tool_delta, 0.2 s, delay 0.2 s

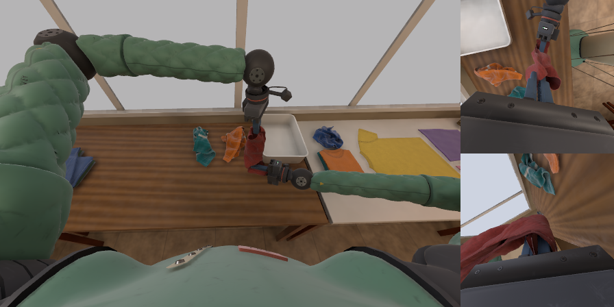R 110 616 387, -88 23 41, 11 95 -30, 4. L 97 393 412, 12 99 -6, -41 0 -91, 4. Base. Head 0 52. Camera 794, 0 79 61, 100 0 0

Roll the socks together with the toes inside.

R499500500500501553496 L500500510500500500498 B500500500 E500499
